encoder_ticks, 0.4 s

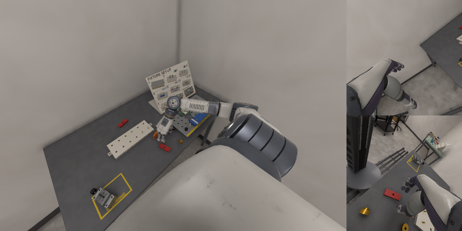R joints 11 58 -28 106 91 -75 -76, 381 -271 107, 0 0 -100, -15 99 0, 42, tips 15 18 124, 24 75 125, 6 75 125, -10 40 66, -22 39 60. L joints -33 71 82 117 89 -103 9, 332 511 484, 0 0 -100, -100 0 0, 96, tips 15 12 123, 21 -106 124, 4 -106 125, -13 -107 122, -28 -104 102. Torso joints 875. Base. Head -45 50. Camera 104 -54 722, 45 -45 -77, -71 -71 0
2171,2707,1735,3257,3087,1192,1184,42,15,18,124,24,75,125,6,75,125,-10,40,66,-22,39,60,1674,2853,2982,3385,3063,877,2145,96,15,12,123,21,-106,124,4,-106,125,-13,-107,122,-28,-104,102,875,0,0,2048,1537,2618

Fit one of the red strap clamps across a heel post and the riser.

2190,2626,1662,3192,3027,1179,1094,42,15,18,124,24,74,125,6,75,125,-10,40,66,-21,39,60,1675,2853,2982,3386,3064,876,2146,96,15,12,123,21,-106,124,4,-106,125,-13,-107,122,-28,-104,102,875,0,0,2048,1539,2618
